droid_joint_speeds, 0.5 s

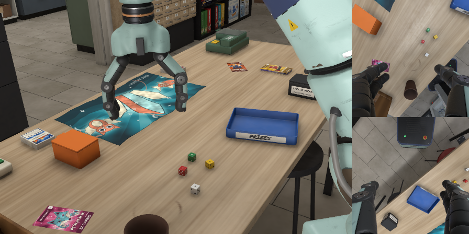R joints -28 34 -3 98 -38 68 -72, 551 -39 270, 0 0 -100, 0 100 0, 152, tips 0 -92 177, 15 90 178, -15 90 178. L joints 16 21 -1 102 -41 64 62, 534 432 235, -1 0 -100, -11 -99 0, 116, tips 0 72 177, 15 -66 178, -15 -66 178. Torso joints 512. Camera -196 492 578, 88 -15 -46, -18 -98 -4

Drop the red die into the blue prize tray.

[0.14, -0.19, -0.03, 0.21, -0.01, -0.09, -0.10, 0.00, 0.000, 0.000, 0.000, 0.000, 0.000, 0.000, 0.000, 0.000, 0.000, -0.08, 0.40, -0.01, 0.02, -0.02, -0.42, 0.22, 0.46, 0.000, -0.027, 0.000, 0.000, 0.033, 0.000, 0.000, 0.033, 0.000, 0.000]
